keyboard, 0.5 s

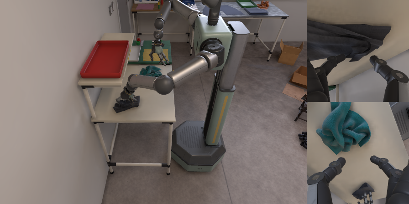R 3 863 1475, -9 100 0, 85 8 -52, 52, tips 0 -36 145, 23 102 130, 0 34 147, -23 101 131. L -250 985 1105, -41 86 30, -83 -21 -52, 51, tips 0 35 145, 23 -102 129, 0 -34 146, -23 -102 130. Base. Camera 1039, -2 67 74, 100 2 0

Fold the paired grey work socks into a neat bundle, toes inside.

L> a4 r1 s1 j1 index 0 -1 -1 ring 0 -1 -1
